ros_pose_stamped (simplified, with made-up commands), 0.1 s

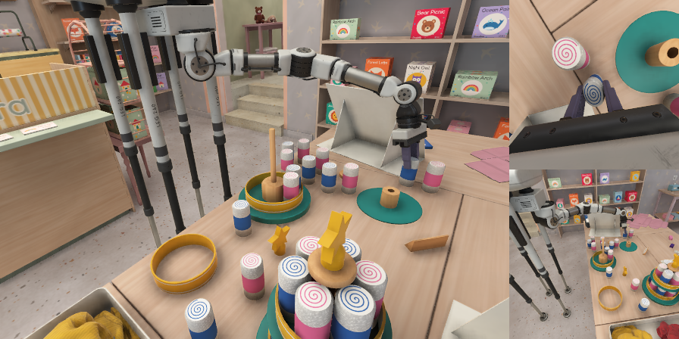R 910 252 841, 25 -8 -96, -30 -95 0, 32. Base. Camera 1026 -643 1274, -58 66 -49, 77 63 -6
pose: {position: {x: 0.9104, y: 0.2518, z: 0.8407}, orientation: {x: 0.980, y: -0.150, z: 0.132, w: 0.020}}
gripper: {position: 0.0320}
base: {forward: 0.0000, left: 0.0000, turn_left: 0.000}

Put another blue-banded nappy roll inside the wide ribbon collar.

pose: {position: {x: 0.9090, y: 0.2479, z: 0.8567}, orientation: {x: 0.982, y: -0.137, z: 0.132, w: 0.018}}
gripper: {position: 0.0286}
base: {forward: -0.0001, left: -0.0002, turn_left: 0.000}
